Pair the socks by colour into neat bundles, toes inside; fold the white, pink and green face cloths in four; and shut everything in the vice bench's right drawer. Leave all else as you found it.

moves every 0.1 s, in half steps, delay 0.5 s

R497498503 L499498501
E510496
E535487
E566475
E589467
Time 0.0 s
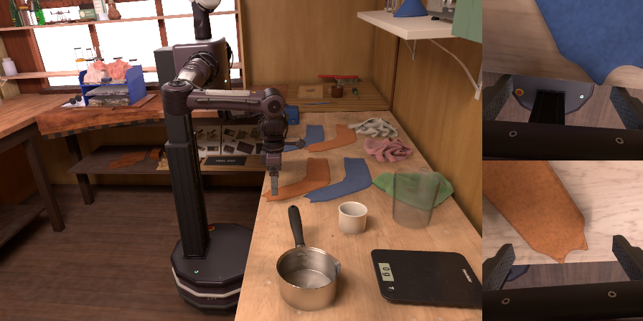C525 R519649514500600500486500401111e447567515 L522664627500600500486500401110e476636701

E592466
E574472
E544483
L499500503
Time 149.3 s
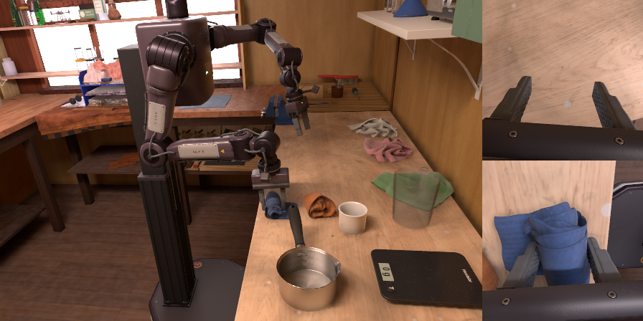C525 R515655490505600499401505513061e425609514 L555627580522596486446500416068e525537659

R502486499498500492500
R504482499499500490500
R508482500499500490500
R512484499497500490500
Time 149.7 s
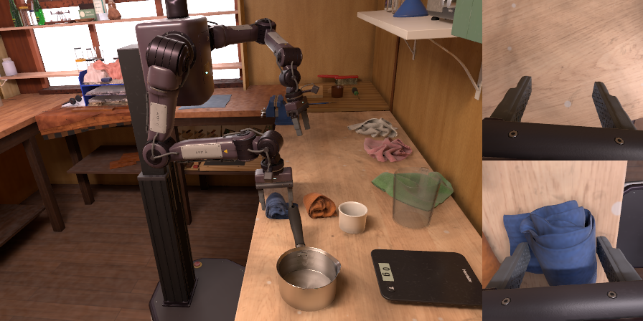C525 R518655489507600499401507513075e427609515 L555627580522596486446500416068e525537659

R516486498498500492500
R516488498500500492500
R516490498500500492500
R516490498
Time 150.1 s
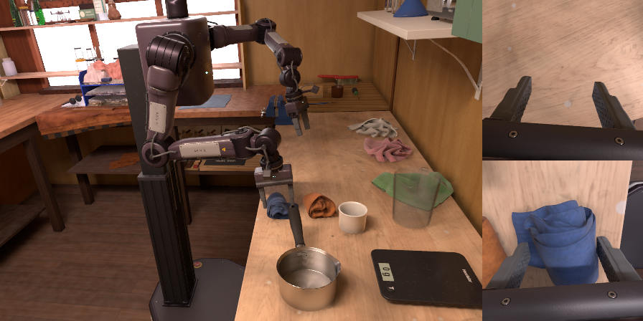C525 R519652489513599498402513513075e425608516 L555627580522596486446500416068e525537659

R518490497499500496500
R518492497499500496500
R516492498501500496500
R516492498501500496500
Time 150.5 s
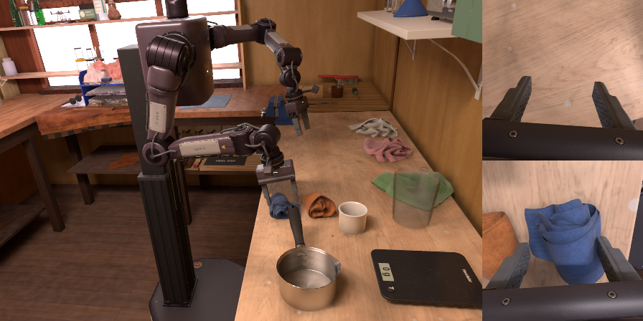C525 R523649489519598497403520513075e426609517 L555627580522596486446500416068e525537659

R512494499
R508494498
R506484500
R510472506499498498500
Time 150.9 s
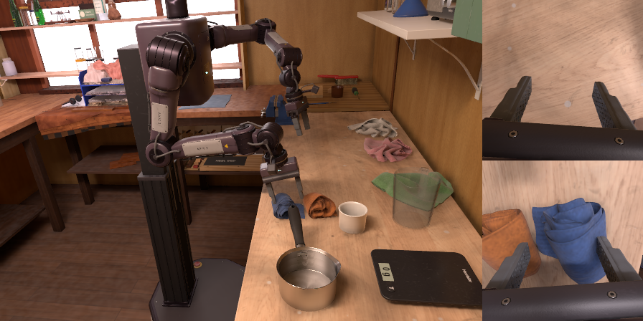C525 R526648488522598497403522513075e429609516 L555627580522596486446500416068e525537659

R517458510500494500500
R525448514500492500500
R531446516498490501500
R538448518496490501494
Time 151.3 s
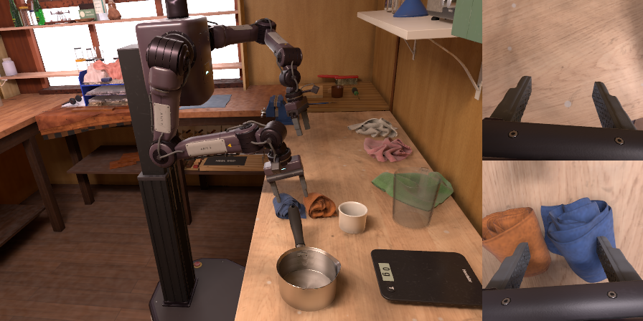C525 R530646488524597497404524513075e432610516 L555627580522596486446500416068e525537659

R543454519492488500500
R545460521489486499489e557498474
R547464520489486499500e559496479
R549468520489486499485e559494475
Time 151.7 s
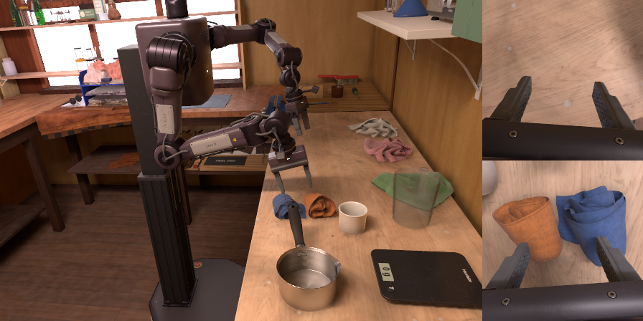C525 R535636490524597498403524508075e439611512 L555627580522596486446500416068e525537659

R540478518491488498500
R530486512493490498500
R514492506
hold
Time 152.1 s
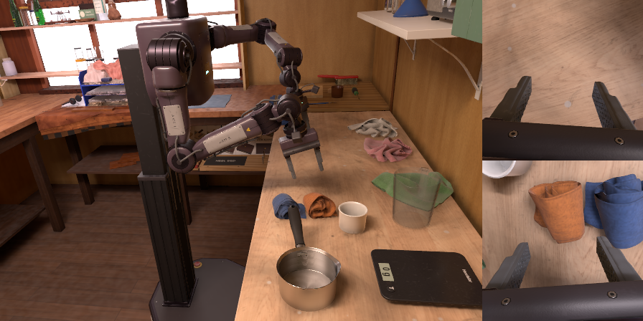C525 R544628494524597494403524499075e447611506 L555627580522596486446500416068e525537659

R498498501500500500500
hold
hold
R503500503500496500500
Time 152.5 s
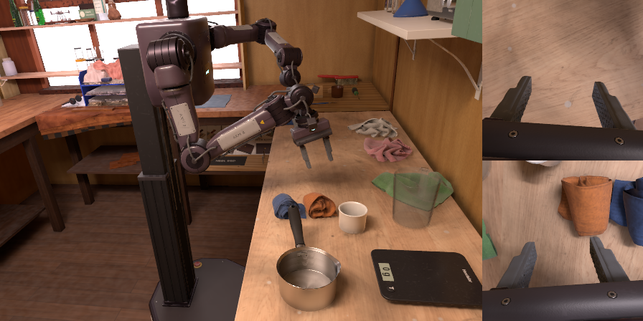C525 R554623498525596489404524488060e458610501 L555628580522596486446500416068e525537659

R510500506498490501504
R524500510496482501500
R533500516494476502506
R538502516492472502500
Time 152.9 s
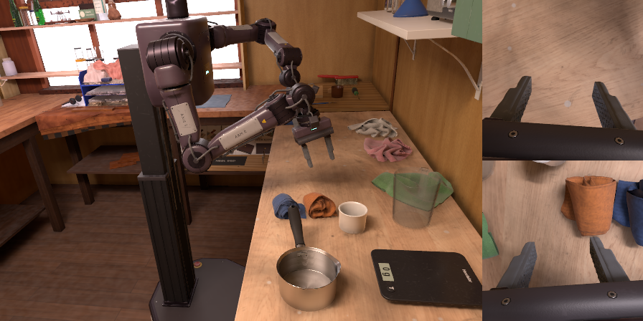C525 R554623498525596489404524488060e458610501 L555627580522596486446500416068e525537659

R538504516492472502507
R538504516494472502500
R536504517494472500500
R536506517494472500500
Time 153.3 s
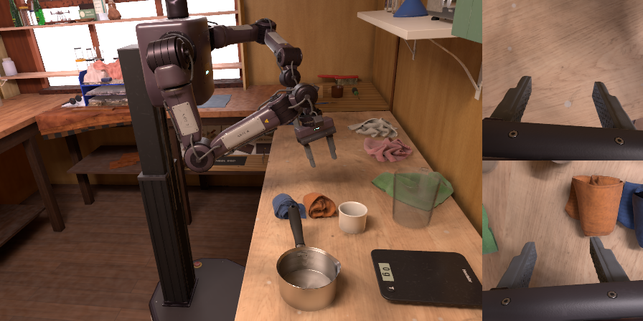C525 R557623499526596489405523480060e461609502 L555627580522596486446500416068e525537659

R536508517494470500503
R536508517494470500500
R536508517494472500500
R535508515494472500500
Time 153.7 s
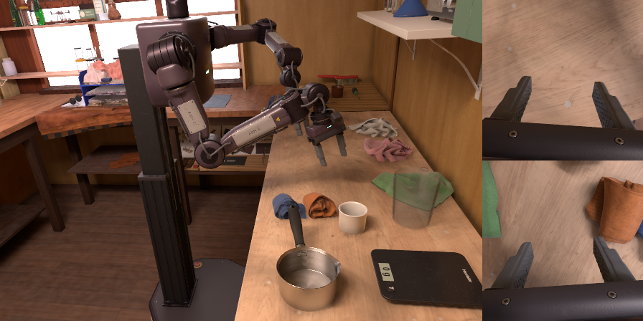C525 R567624504526596490412519456068e470607504 L555628580522596486446500416068e525537659

R533510516491472498500
R533510516491472498500
R533512516493472498500
R532516518493472498500
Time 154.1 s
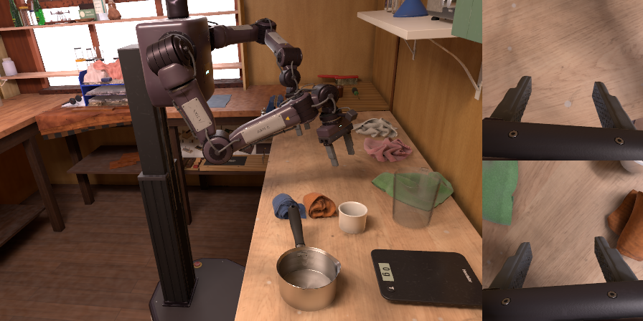C525 R576626508528596491424516437071e476605505 L555627580522596486446500416068e525537659

R532518518491472498500
R531518516491472496500
R531522514493472496500
R531526514493470496500
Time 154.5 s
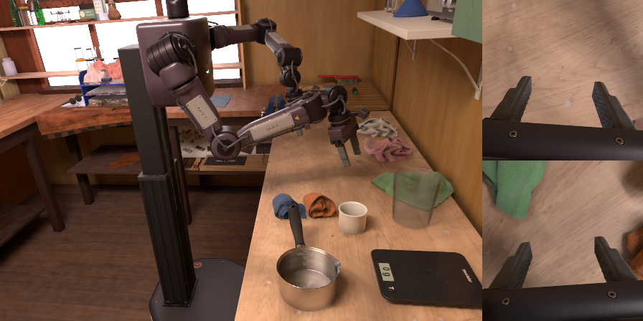C525 R584629511530595491440512421071e481602505 L555627580522596486446500416068e525537659

R533526516493470496500
R533530516495470497500
R535534513496470499500
R534538511496470499500
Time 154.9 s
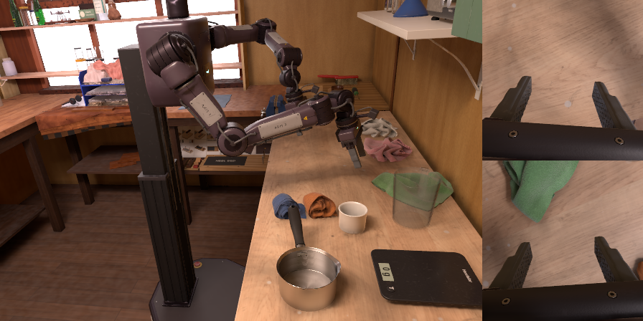C525 R592633515534594492459507409071e486599504 L555627580522596486446500416068e525537659

R534542509498472499500
R529552508498480499500
R524554504498488499500
R513542501
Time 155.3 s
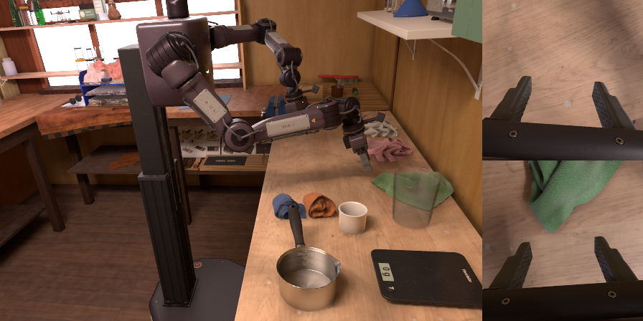C525 R600640519537593496481503402071e492594503 L555627580522596486446500416068e525537659

R504524499
R498510499502500499500
hold
hold
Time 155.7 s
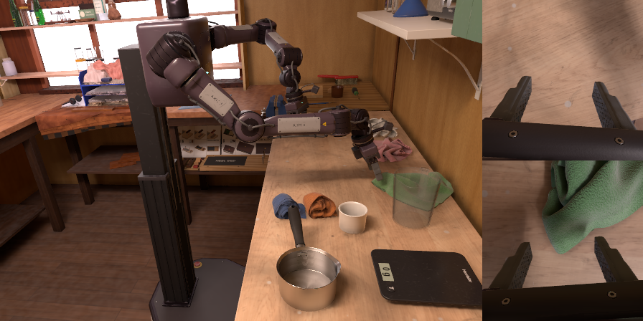C525 R607652521537593500499500400071e500587504 L555627580522596486446500416068e525537659

hold
R498498499
R498500499
R498500501
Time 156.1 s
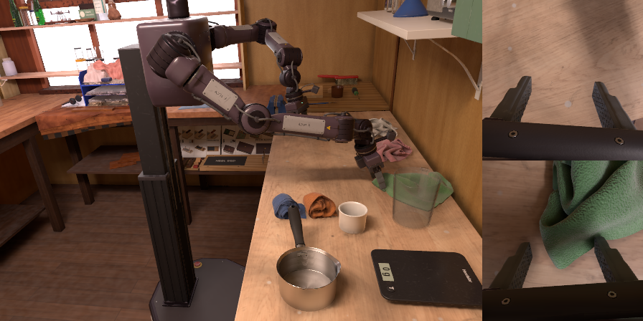C525 R609657521537593501501500400071e502585505 L555627580522596486446500416068e525537659

R498502501
R498502499
R498504499
R498504499
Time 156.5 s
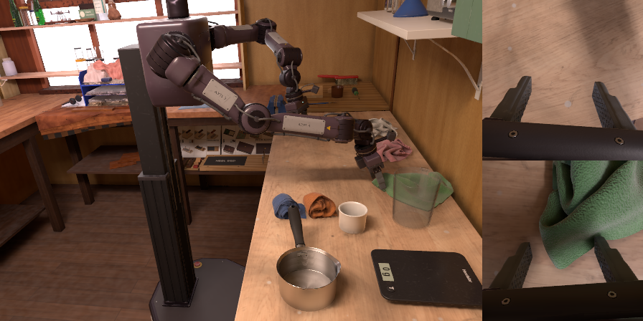C525 R609657521537593501501500400071e502585505 L555627580522596486446500416068e525537659

R496502499500500500490
R495500497
R496502495500500500480
R496500493
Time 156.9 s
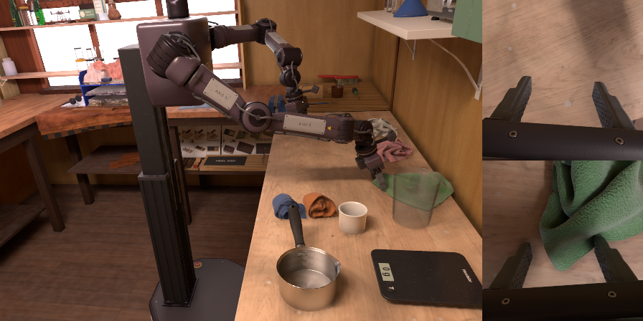C525 R610658521538593501501500400071e503584506 L555627580522596486446500416068e525537659

R494500493500500500481
R494502493
R495502495502500499490
R496502493
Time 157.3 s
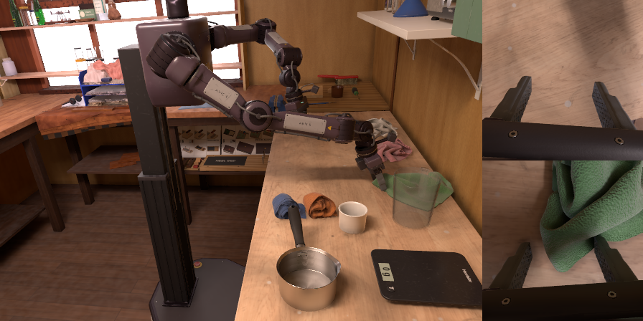C525 R610658520538593500500500400060e503583506 L555627580522596486446500416068e525537659

R495502495500498500490
R496504493
R496504493501500502490
R494504493
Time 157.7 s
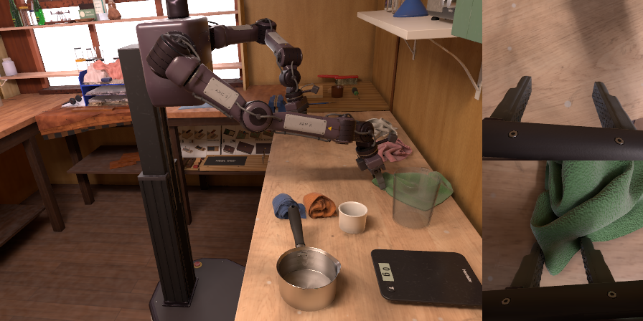C525 R610658519538593500500500400035e503583506 L555627580522596486446500416068e525537659

R494506493501500502493
R493504491500500500493
R492506492
hold
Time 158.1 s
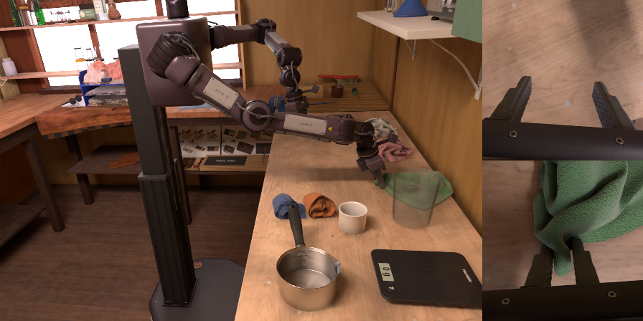C525 R611658518538592500501500400016e503583505 L555627580522596486446500416068e525537659

R492506494
hold
hold
hold
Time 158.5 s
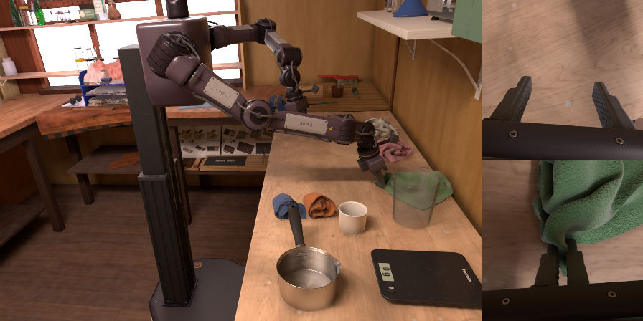C525 R611658518538592500501500400008e504583505 L555627580522596486446500416068e525537659

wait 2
R487504499501502502500 L499498502
R481500507 L502496506500498500500
R468490519 L503494510
R457484531501500502500 L502494516499496498497
R453484538501502502500 L505492526499494498497
R453486540 L509488533499494498500
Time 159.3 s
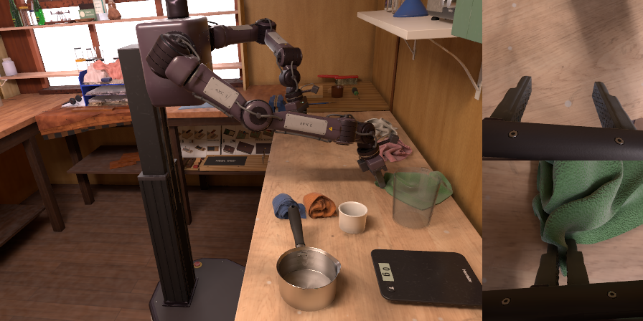C525 R611658518538592500501500400008e504583505 L555627580522596486446500416068e525537659

R454492538501500502500 L512488534499494498500
R456496535499498502500 L514490534499494498500
R454498536501498502500 L515492533499494498500
R454498536501498502500 L515492531499494498496
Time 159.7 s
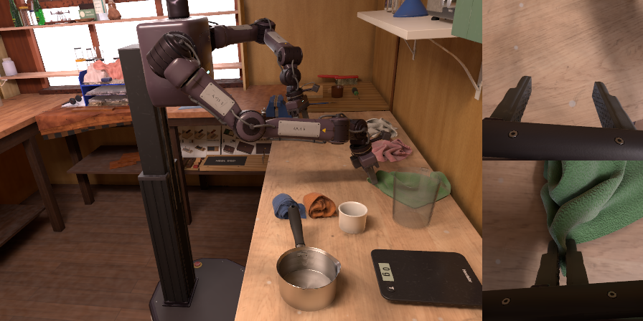C525 R603656524537593500500500400007e495591504 L556626584523596486449500414068e523537662

R454496536501498502500 L515490531499494498500
R452496536501498502500 L515492531499494498500
R451498534501498502500 L517494531499494498500e489492511
R453498532501498502500 L517494531501494498500
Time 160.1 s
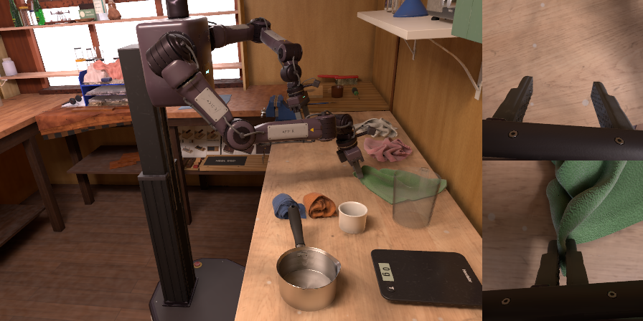C525 R594655533536593500501500400007e488598505 L560624592525596486453500412065e518536668

R452498530501498502500 L517494531499494498500
R450498530 L517496531499494498500
R448500529 L516498529499494498500
R450498529501500502500 L518498528499494498500
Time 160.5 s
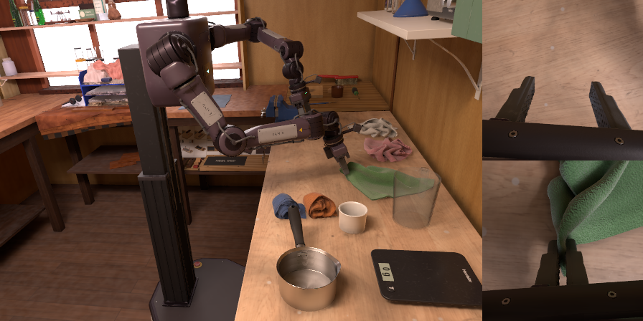C525 R585654540535594501502500400007e483601506 L563623598526596487456500410061e515536672

R449498527 L521498530499494498500
R449498527501500502500 L521498530499494498500
R447500525 L522498527499494498500
R447500525499498502500 L522498527499494498500
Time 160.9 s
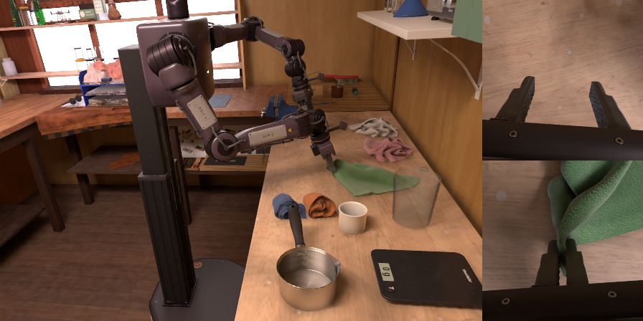C525 R574654547534594501503500400007e476605506 L567622606528595488460500408061e512535675

R446500523 L524498527501494498500
R446500523501500502500 L523498525501496498500
R446500521 L520498519499496498500
R448500521501500502500 L513498515
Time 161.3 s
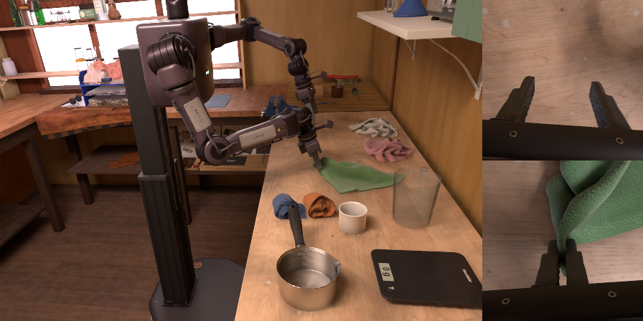C525 R562654554533595501503500400007e468608505 L573622613530595488465500406061e509536678

R461500515501500502500 L507498509499498498500
R475500507 L505498505
R488498501
R496498499
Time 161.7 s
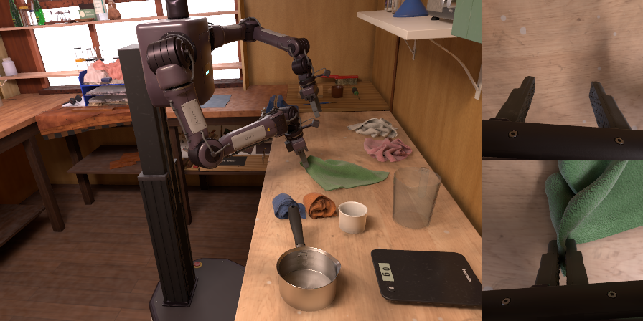C525 R552654559531595501503500400007e464609504 L578623618531594490468500405061e508536678

hold
hold
hold
hold
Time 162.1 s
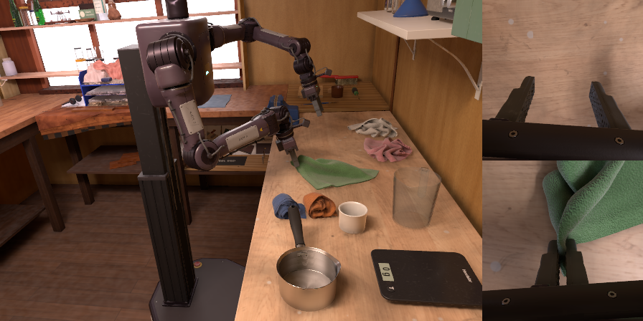C525 R544655562530595501503500400007e460610502 L580622621532594490470500405061e508536679

L497496497
L496496495
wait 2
R498496499
hold
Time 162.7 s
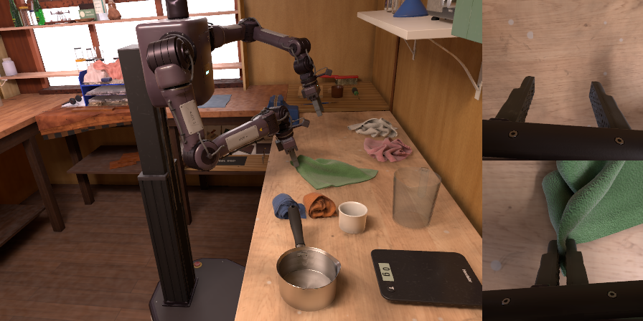C525 R544655562530595501503500400007e460610502 L580623621532594490470500405061e508536679

R496498499
R490500501
R478502502
R464502506
